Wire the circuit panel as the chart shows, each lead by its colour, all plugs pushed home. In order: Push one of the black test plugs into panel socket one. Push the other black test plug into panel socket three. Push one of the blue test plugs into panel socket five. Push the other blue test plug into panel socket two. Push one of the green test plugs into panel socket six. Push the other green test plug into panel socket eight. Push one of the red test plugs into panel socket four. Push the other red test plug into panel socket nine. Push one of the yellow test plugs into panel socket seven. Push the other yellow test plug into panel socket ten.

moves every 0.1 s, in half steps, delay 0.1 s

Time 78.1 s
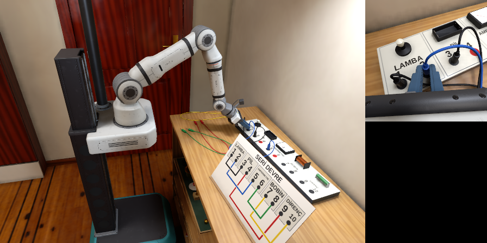C531 R598692551577563499499500400012e525567540

R500518500
R501520498
R501518498
R501514498
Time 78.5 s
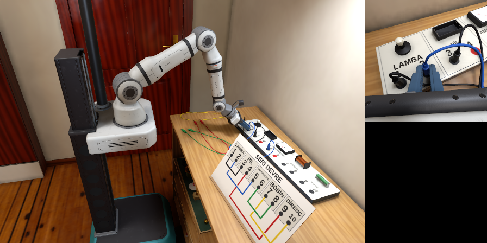C531 R598693551578563499499500400012e525568540

R501510498
hold
R500508500
hold
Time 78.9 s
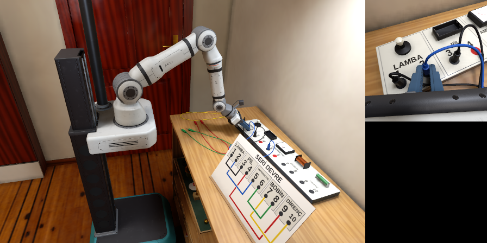C531 R598693551577563499499500400012e525568540

hold
R501506498
R501504498501500503520
R501502498
hold
R500502500499500502500
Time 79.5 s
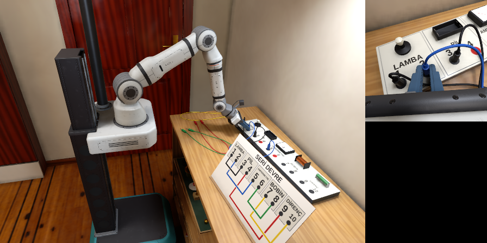C531 R598693551577564499499500400012e525567540

hold
hold
hold
hold
hold
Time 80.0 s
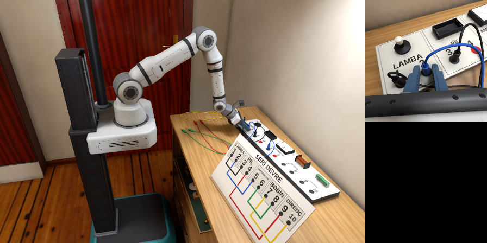C531 R598693551576564499499500400027e525567540

hold
hold
hold
R483484501499498502500
R462466500500498506500
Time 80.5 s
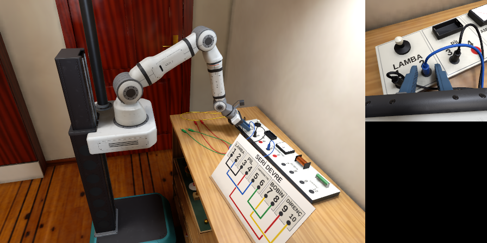C531 R597693551576565499499500400032e525567540

R439454501507502517500
R425456503515506532500
R419470503520508542500
R415486504520510549500
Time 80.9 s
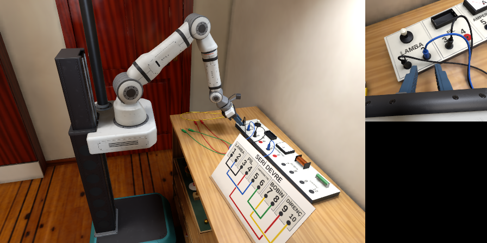C531 R584684552564576503497507400032e517554537

R415498504519510550500
R415500504521512551500
R415500504519512552500
R415500504517512552500
